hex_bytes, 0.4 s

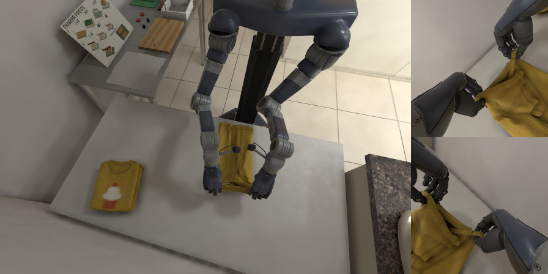R 33 844 172, 8 99 -13, 1 -13 -99, 2, tips 16 41 123, 21 58 125, 4 58 124, -12 54 122, -28 55 109. L 188 845 158, -8 99 -11, 46 14 88, 3, tips 16 -41 122, 22 -59 125, 4 -60 124, -12 -55 122, -28 -58 109. Base. Camera 943, -2 90 44, 100 3 0

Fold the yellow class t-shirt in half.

8107AF78E7B17F27F5FFF80080080080080080080080080080080080080080080082184279384D7FD81EFFF800800800800800800800800800800800800800800800800800800
